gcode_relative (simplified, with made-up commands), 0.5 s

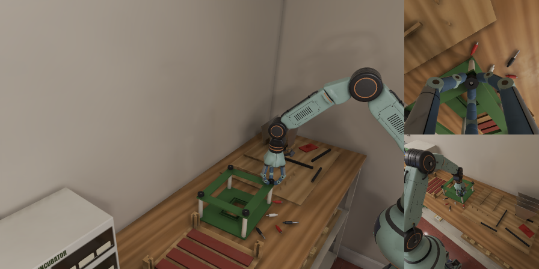R 517 112 951, 0 0 -100, -53 85 0, 23, tips 0 -19 147, 16 9 147, -17 10 147. Base. Camera 65 1248 1739, 53 -73 -44, -80 -60 2

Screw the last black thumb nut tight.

G91 G1 X0.1 Y0.5 Z-0.1 A0.0 B0.0 C-32.2 S6.7
M100 (thumb) 0.0 2.8 -1.4
M100 (index) -4.4 -2.2 -2.1
M100 (middle) 4.1 -3.1 -2.5
